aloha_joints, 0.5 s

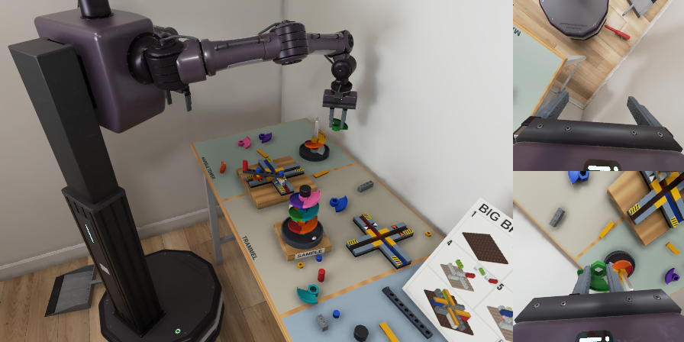R joints 99 44 -122 49 -74 22 74, 584 -465 186, 0 0 -100, -38 92 0, 28. L joints 92 47 -111 102 -71 -2 145, 460 219 132, 0 0 -100, 0 100 0, 110. Torso joints 789. Base. Camera -476 -886 797, 65 48 -59, 58 -81 -2
[1.614, 0.821, -1.937, 1.785, -1.234, -0.043, 2.523, 1.00, 1.725, 0.763, -2.134, 0.856, -1.283, 0.378, 1.295, 0.25, 0.789, 0.000, 0.000, 0.000]

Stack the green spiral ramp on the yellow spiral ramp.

[1.615, 0.821, -1.937, 1.786, -1.235, -0.042, 2.524, 1.00, 1.830, 0.643, -2.287, 0.900, -1.243, 0.504, 0.737, 0.21, 0.788, 0.000, 0.000, 0.000]
